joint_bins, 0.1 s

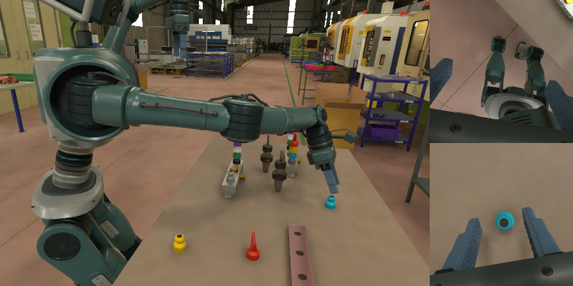R joints 84 23 -94 51 -114 76 76, 673 -274 74, 29 -30 -91, -69 -72 2, 49. L joints 157 39 -115 107 -37 98 -120, 314 160 416, 0 0 -100, 0 -100 0, 110. Torso joints 421. Base. Camera 108 -860 457, 30 89 -34, 95 -31 2

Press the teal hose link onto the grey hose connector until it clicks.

128 128 128 128 128 128 128 114 128 128 128 128 128 128 128 255 128 128 128 128
